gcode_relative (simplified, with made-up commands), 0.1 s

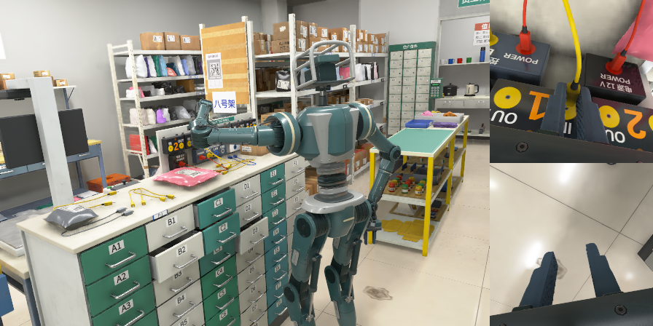R 93 -379 584, -1 -1 -100, 44 90 -1, 34. L 544 400 1190, 42 18 -89, -40 92 0, 13. Base. Camera -1167 1065 1515, 85 -47 -24, -50 -87 -6

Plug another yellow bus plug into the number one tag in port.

T2 G91 G1 X4.1 Y1.7 Z0.2 A0.0 B0.0 C0.0 S0.2
